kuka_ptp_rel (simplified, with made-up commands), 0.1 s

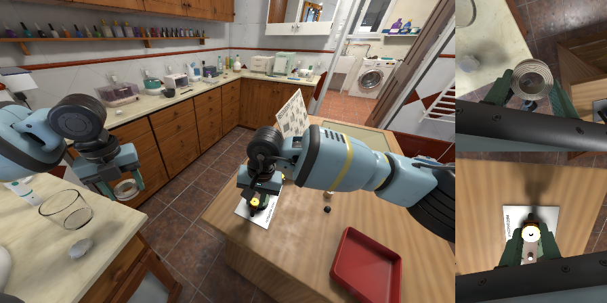R joints 117 17 -88 93 -92 91 82, 500 -27 84, 0 0 -100, 11 99 0, 27. L joints 113 66 -70 120 95 -103 -86, 430 317 161, 0 -1 -100, 63 -77 0, 56. Torso joints 372. Base. Head 9 37. Camera 213 13 487, 79 12 -60, 15 -99 0

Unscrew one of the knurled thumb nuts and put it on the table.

R: PTP_REL {A1 0.03, A2 -0.08, A3 -0.03, A4 -0.15, A5 0.10, A6 0.10, A7 -12.31}
R: GRIP(16.8)
L: GRIP(48.5)
